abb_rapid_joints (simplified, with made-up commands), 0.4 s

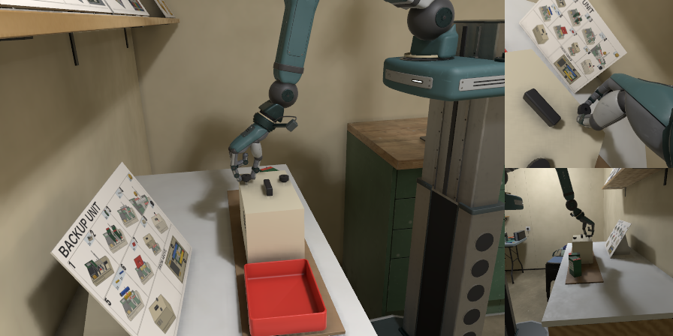R joints 0 53 114 -24 -2, 585 18 194, 0 -2 -100, 100 4 0, 11, tips 15 29 124, 15 65 126, 7 44 65. Torso joints 952. Camera 785 1007 587, -20 -92 -35, -97 23 -5
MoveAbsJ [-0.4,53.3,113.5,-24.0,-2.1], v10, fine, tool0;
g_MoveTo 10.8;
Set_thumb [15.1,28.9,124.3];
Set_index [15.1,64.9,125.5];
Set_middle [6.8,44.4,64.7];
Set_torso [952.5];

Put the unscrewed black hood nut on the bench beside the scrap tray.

MoveAbsJ [-0.4,52.2,114.0,-23.3,-2.1], v20, fine, tool0;
g_MoveTo 0.0;
Set_thumb [15.3,34.5,123.0];
Set_index [16.1,58.2,124.0];
Set_middle [6.8,44.5,64.7];
